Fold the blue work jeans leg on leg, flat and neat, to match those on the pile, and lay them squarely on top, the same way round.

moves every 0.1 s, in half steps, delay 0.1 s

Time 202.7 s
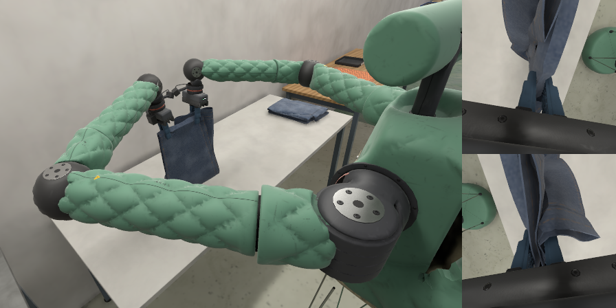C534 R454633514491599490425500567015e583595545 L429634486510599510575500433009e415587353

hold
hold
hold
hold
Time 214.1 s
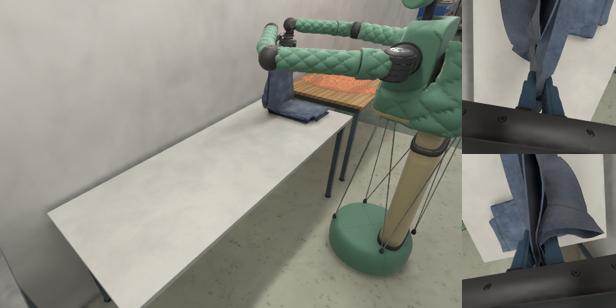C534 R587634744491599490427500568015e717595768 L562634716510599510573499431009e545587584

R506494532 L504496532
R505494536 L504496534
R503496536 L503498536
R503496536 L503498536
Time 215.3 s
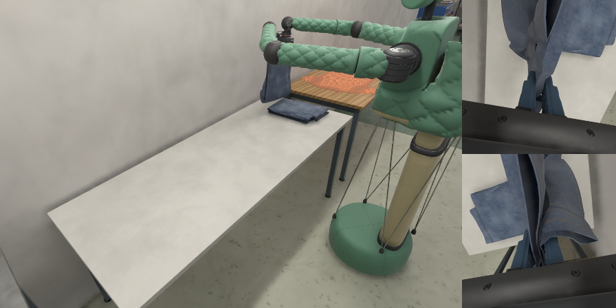C534 R587635769490599490427500568015e720593769 L562635742510599510573499431009e553586608

R495500540 L493502540
R493502540 L493504540
R493502540 L493504538
R494504534 L494506534
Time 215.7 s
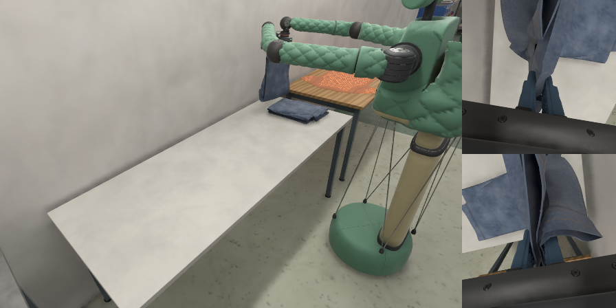C534 R586637778490599490427500568015e718595768 L561638751510599510573500431009e558588617

R494504530 L494506530
R494506526 L494508524
R495508520 L495508518e533510546
R497510514 L495512512
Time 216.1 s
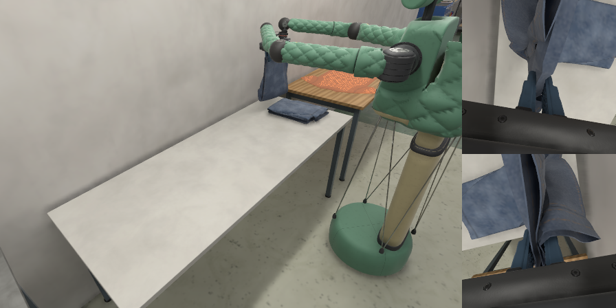C534 R585640786490599490427500568015e715596767 L559640759510599510573500431009e563590625

R497514510 L495514510
R497518508 L497522508
R498520506 L500522506
R500520502 L500522500
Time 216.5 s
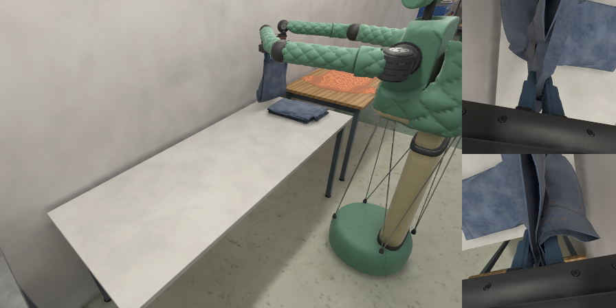C534 R584644789490599490427500568015e714598767 L558645762510599510573500431009e565591628

R504518496 L502520494
R511514487 L509516487
R517510481 L515512481
R522508477e496512498 L522510475
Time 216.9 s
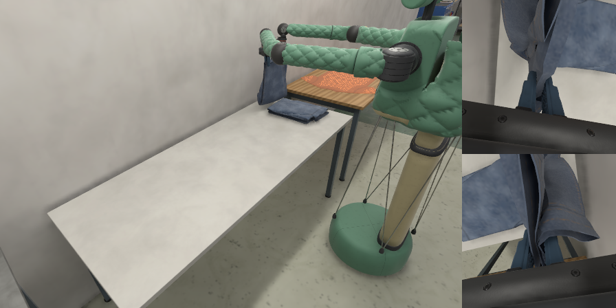C534 R584649789490599490427500568015e715601767 L559650762509599510573500431009e565594628

R524506476e502510498 L524508476
R526504474500500500500e502510500 L526506474
R528502472500500502500 L528504472502500502500
R530500468502500502500 L530502468e496510494
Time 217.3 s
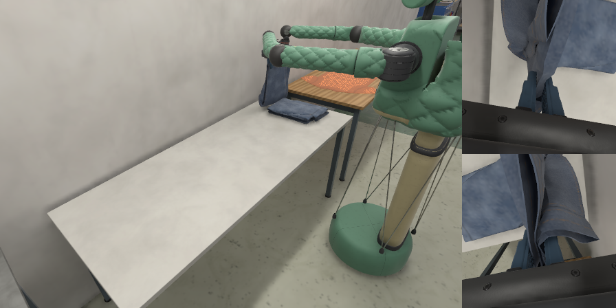C534 R589652785490599491427499569015e721602769 L564653757509599510573501431009e561595623

R532498466502500502500 L530500466502500502500e495504490
R532500466502500502500 L532500466504500502500
R532504468502500502500 L530504466504500502500
R530500470504500504500 L530502470504500504500
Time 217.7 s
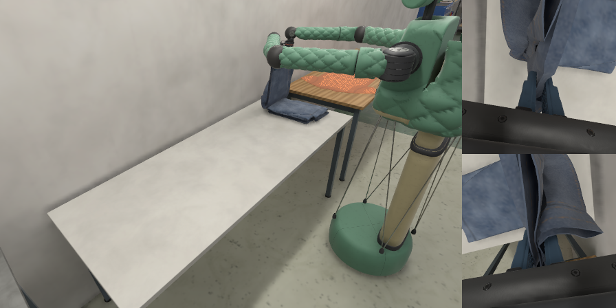C534 R596654778488599493427496569015e730604771 L571654751507599513573504432009e557595616

R530504470506500506500 L530506470506500506500
R530508470508500507500 L530508470506500506500
R530508470506500506500 L530510470506500506500
R530510470506500506500 L528512470506500506500
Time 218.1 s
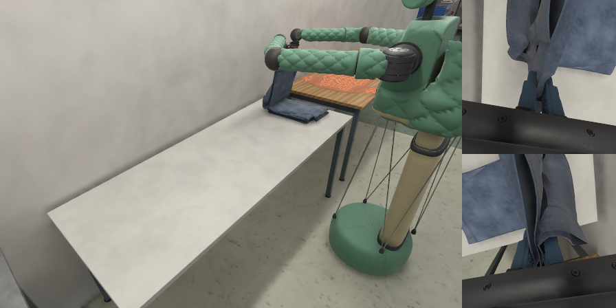C534 R602656773484599497428490568015e739605772 L577656746502599517573510432009e554596610

R528512470506500506500e522512502 L528514470508500507500e497510490
R528516470508500507500e522510502 L528518470508500507500
R528516472508500507500 L526518470506500506500
R526520472506500506500 L528520472506502504500
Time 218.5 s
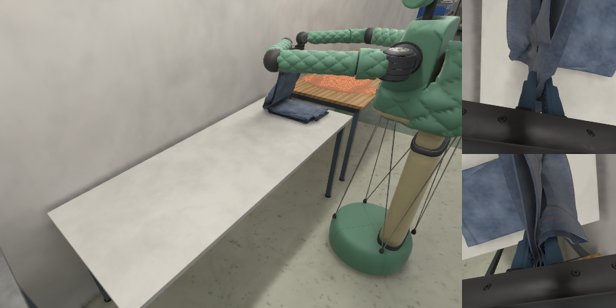C534 R608660767479598502428483568015e747607773 L583660740497598522572517433009e552596605

R526520474506500506500 L526522474506502506500
R526522474506500506500 L526524474506500506500
R526520474505500508500 L526522474508500507500
R526520474507500509500 L524520474508500507500e498514494
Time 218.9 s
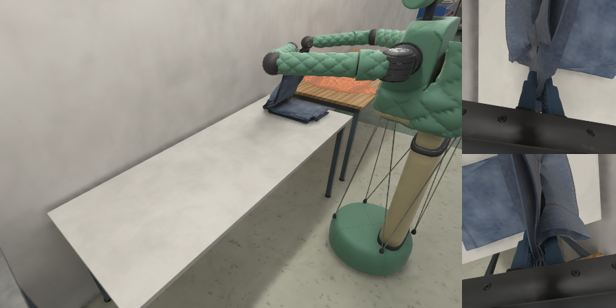C534 R614665762474596506429477567015e754610773 L589666735493596526571523433009e550599601

R526520474508500507500 L524520474508500507500e500512498
R524518476508500507500 L524520474508500507500
R522520475506500506500 L522522473506500506500
R524522476506500506500 L522522475506500506500
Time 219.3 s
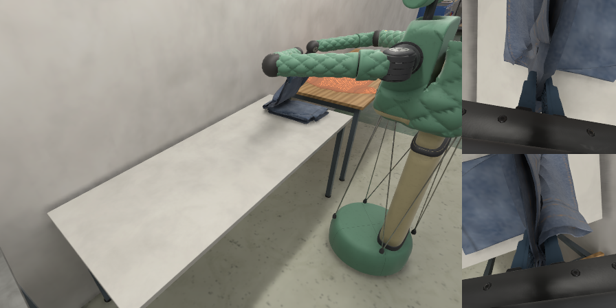C534 R619670757469595511431470566015e761612773 L594671730488594531569530435009e549601598

R521520479506500506500 L521520479506500506500
R521518479508500507500 L521520479506500506500
R519518479506500506500 L519518479506500506500
R519516479506500506500 L517518479506500506500
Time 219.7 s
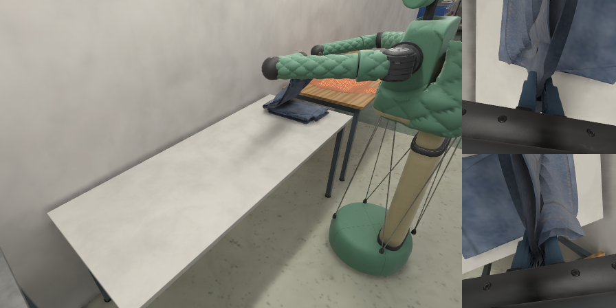C534 R624676753465592515432464564015e766615772 L598677726484592534568536436009e549604596

R517514481506500506500 L517518481506500504500
R517516481506500504500 L517518481506500504500
R515514483504500504500 L513514483504500504500
R509504489 L509506489
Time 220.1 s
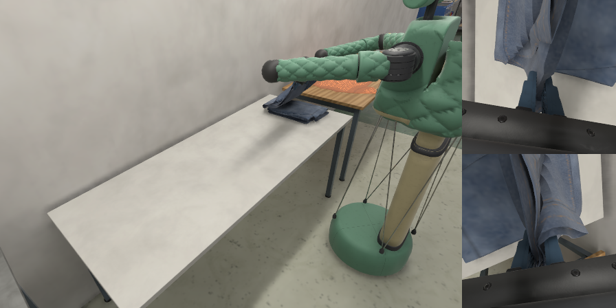C534 R627681749461590518434459563015e770618772 L602681722480590538567541438009e549607595

hold
hold
hold
hold
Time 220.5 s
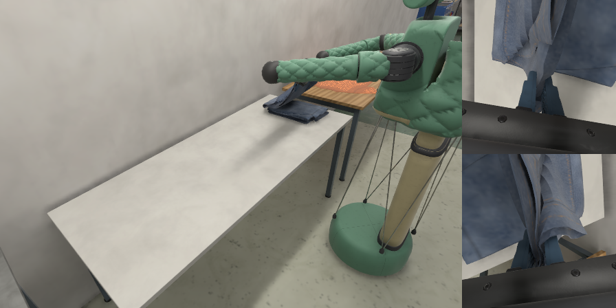C534 R628682749460590518434458563015e771619771 L603683721479590538566542438009e549608595

hold
L498494494
hold
hold
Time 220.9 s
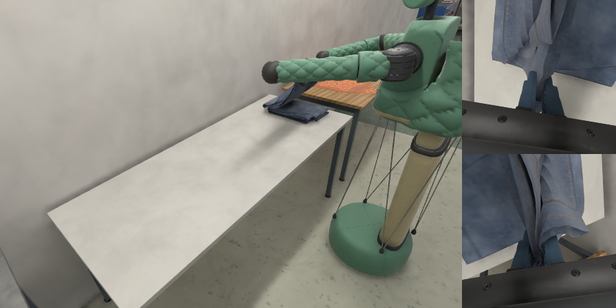C534 R628682749460590518434458563015e771619771 L603682721479590538566542438009e549608595

hold
hold
hold
hold
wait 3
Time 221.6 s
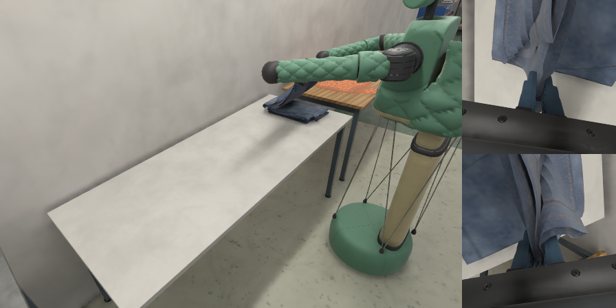C534 R628682748460590518434458563015e771619771 L603682721479590538566542438009e549608595

hold
R506500494504500502500 L505500492502500502500
R511506491506500504500 L509506491504500504500e503504508
R513508489506500506500 L513510487506500506500
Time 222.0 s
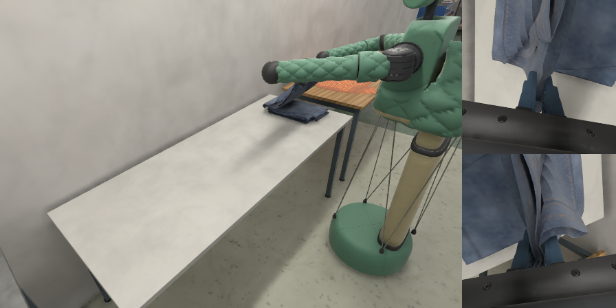C534 R629683748459589519435457562015e772619771 L604683721479590539566543438009e549608595

R513508487506500506500 L513510487508500507500
R515512485508500507500 L515514485508500507500
R515514485508500507500 L513516485507500509500
R517516485507500509500e512510497 L515518483507500509500
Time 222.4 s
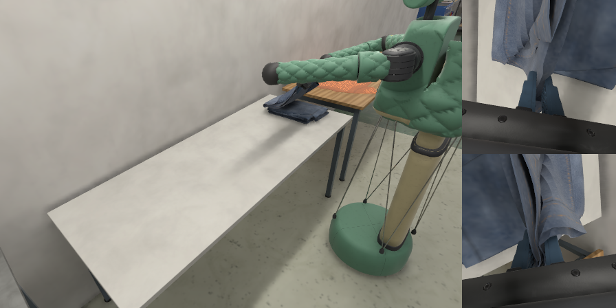C534 R632686746456587523437451560015e775621771 L606686719475586543564549440009e549610594

R517518485509500509500 L517518483507500509500
R517518483509500509500 L517518483507500509500
R519520483509500509500 L517520483507500509500
R519522483509500509500 L517522483509500511500
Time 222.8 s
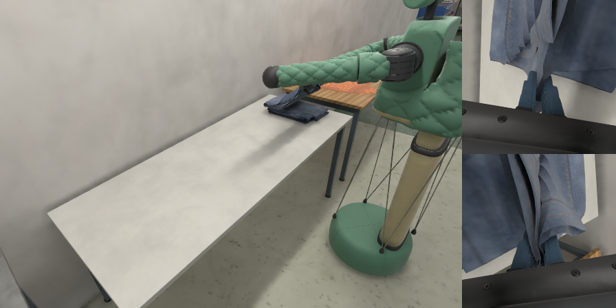C534 R635690743451582528440444557015e779623770 L610691716470582548561556443009e549614594

R519522483509500511500 L517522485509500511500
R517522485511500511500 L517522485509500511500
R517522485511500511500 L517522483509500511500
R517522485511500511500 L515522485511500511500
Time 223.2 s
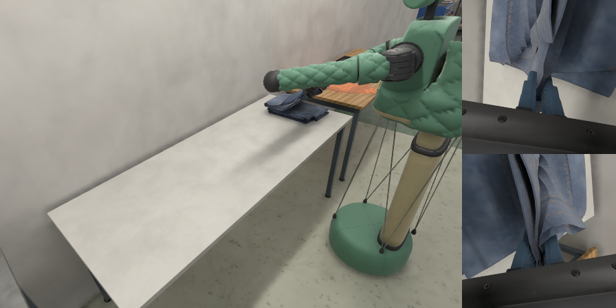C534 R638696741445577533444437553015e783628768 L613696714464577553556563447009e551620595

R517522485513500513500 L513524485513500513500e510530507
R515520487513500513500 L513524485513500513500e510528507
R515522487513500513500 L513522487513500513500e512532507
R513522487513500513500 L513522487511500513500e512532507
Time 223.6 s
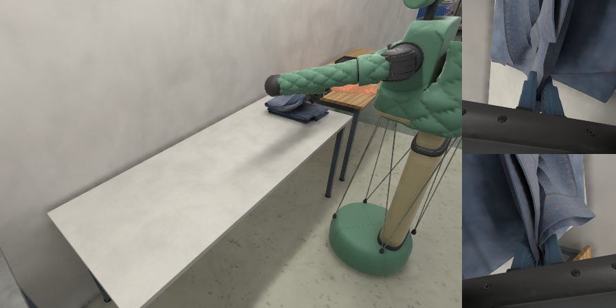C534 R642701739439569539450428548015e787633765 L616702711458568560550572453009e552626595

R513520487511500513500 L511520487511500511500e512528507
R511516489511500511500 L509518489509500511500
R511516489511500509500 L509516491509500511500
R511514491509500509500 L507514490507500509500
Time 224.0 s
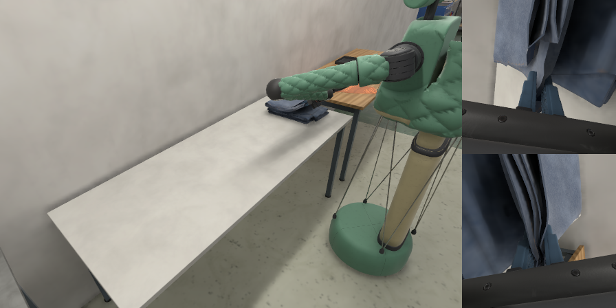C534 R644706737433560544456421542015e791638763 L619707710452560564544579458009e554632596

R509512491507500509500 L507512490508500507500
hold
hold
hold
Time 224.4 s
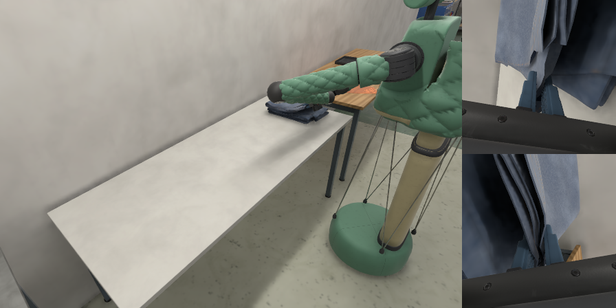C534 R645709736431556546459417539015e792642761 L620709709450556567541583461009e556636596

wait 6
R502498496 L500498496502500502500
R504502496504500502500 L502502494502500504500
R504504494504500504500 L502504494504500504500
R505504492506500504500 L502506494504500504500
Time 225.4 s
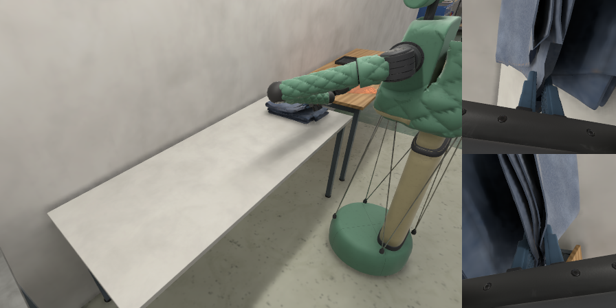C534 R645709736431555546460417538015e793642761 L620710708450555567540583462009e556636597

R505504492506500504500 L503506492504500504500
R505506492506500504500 L505506492506500504500
R505506492506500504500 L505506492506500506500
R507506492506500504500 L503506492506500506500
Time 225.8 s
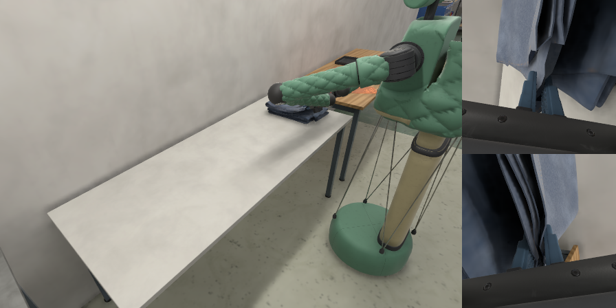C534 R646711735429551548462414535015e793644760 L620711708448551568538585464009e557639597

R507506492504500506504 L503504492506500504500
R505504492504500506500 L505504492504500504500
R505504492506500504500 L505506492504500504500
R505506492506500504500 L505506492506500504500e505506508
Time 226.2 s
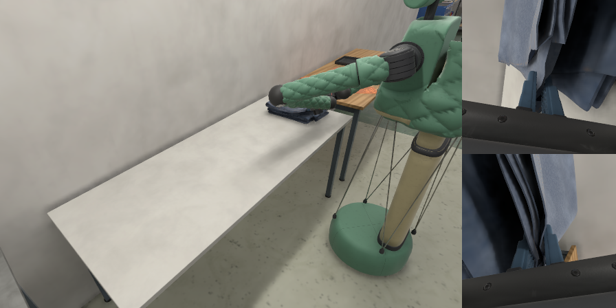C534 R646713734427547549465412533014e794646758 L621713707447547570535588467009e558641597

R505506490506500504500 L503506490506500504500
R505504490506502504500 L503504492504500506500
R505504492506502504500 L505504490504500504500
R505506492506500504500e494508498 L505504490506500504500
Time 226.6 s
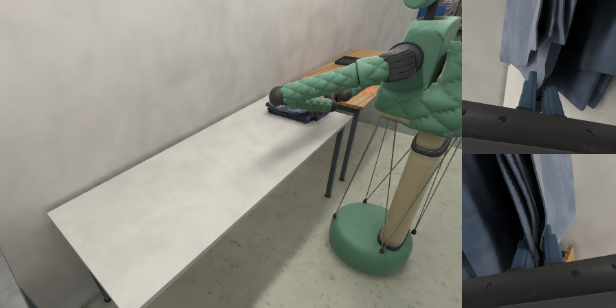C534 R647714733426544551468410530014e794649757 L622715706445543571532590470009e559643598

R505506490504500504500e494506500 L503506490504500504500
R505506492504500504500 L503506490504500504500
R505506492506500504500 L503506490504498504500
R505504492506500504500 L503504490504498504500
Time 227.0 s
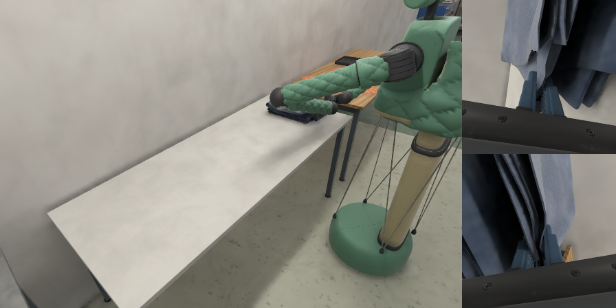C534 R648716732425540552471409528014e794651757 L622717705444540573529592472009e560645597

R503504490504500504500 L503504490506500504500
R503506490504500504500 L503504490506500504500
R503504490506500504500 L501504490504500504500
R503502492504500504500 L501504490502500504500
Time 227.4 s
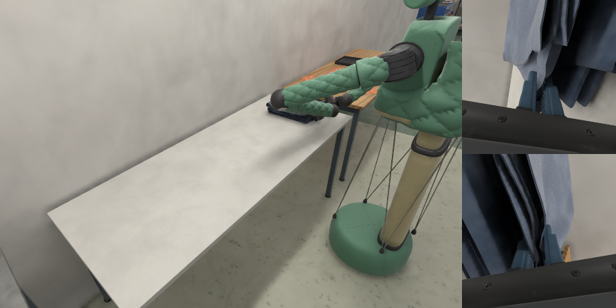C534 R648718731423536553473407525014e794653755 L623719704442536574527593476009e561647597

hold
L502498494
R502498496502500500500
hold
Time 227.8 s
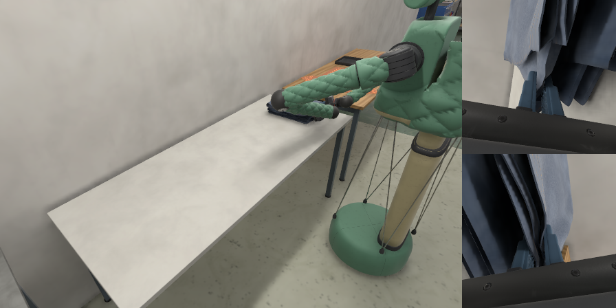C534 R648719730423534553475406524014e795654755 L623719703442534574525594476009e561648597

hold
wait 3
R500494498500500500510 L500494496502500500506
R498492500500500500508 L498492496502500500511
L498492496
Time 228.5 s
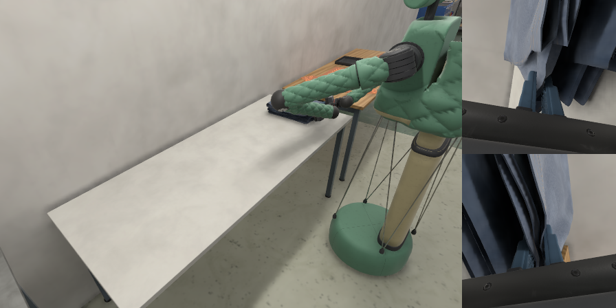C534 R648719730423534554475406524017e794654755 L623719703442534574525594477009e561648597

R498492498 L498490498500500500513
R498492498502500500504 L500490500
R500492500502500500508 L500490500500500500506
R500492498 L500492498
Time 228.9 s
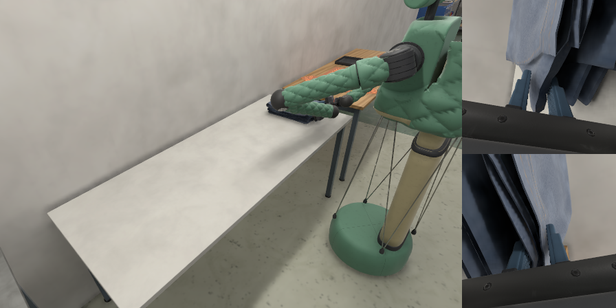C534 R648718730423534554475406523022e794654755 L622718703442534574525594477024e561647597

R500490498500500502504 L498490498500500500505
R500490496 L500490498
R500490496500500500505 L500490498500500500505e499492508
R500490496 L500492496
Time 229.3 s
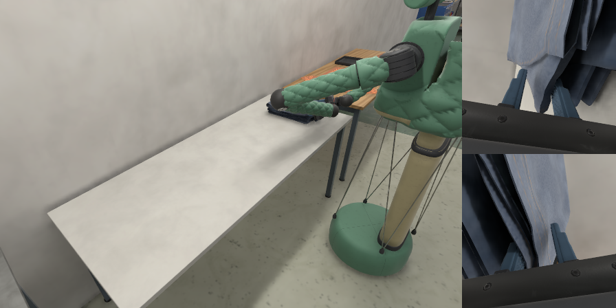C534 R648717731423534554476406523035e795653755 L622717704442534574525594477035e560647597

R500490498500500500505 L500490496500500500504
R500492498 L500490496
R500492496500500500505 L502490498500500500506
R502492496
